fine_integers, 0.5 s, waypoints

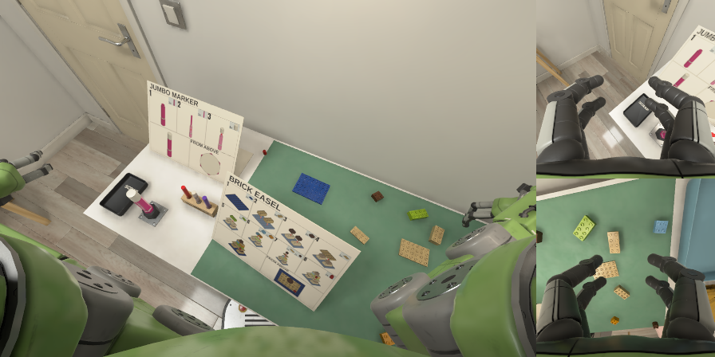R 336 -633 180, 0 0 -100, -57 -82 0, 62, tips 18 -39 147, 18 39 146, -18 39 146, -18 -39 146. L 436 624 354, 77 28 -57, 34 -94 0, 62, tips 18 39 147, 18 -39 147, -18 -39 147, -18 39 147. Base. Head 0 60. Camera 102 6 872, 50 0 -87, 0 -100 0
33591,-63314,18038,29959,-9301,1,6169,1842,-3906,14686,1842,3864,14645,-1842,3863,14645,-1842,-3856,14646,43605,62375,35437,-26161,-4570,-13593,6171,1842,3907,14685,1842,-3864,14686,-1842,-3863,14686,-1842,3861,14685,0,0,0,15,10471

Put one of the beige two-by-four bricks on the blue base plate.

33490,-63646,17836,30010,-9319,23,6233,1842,-3946,14675,1842,3870,14665,-1842,3872,14665,-1842,-3868,14666,43510,61964,35716,-26116,-4548,-13590,6194,1842,3956,14650,1842,-3883,14689,-1842,-3884,14689,-1842,3883,14688,701,1622,300,15,10472
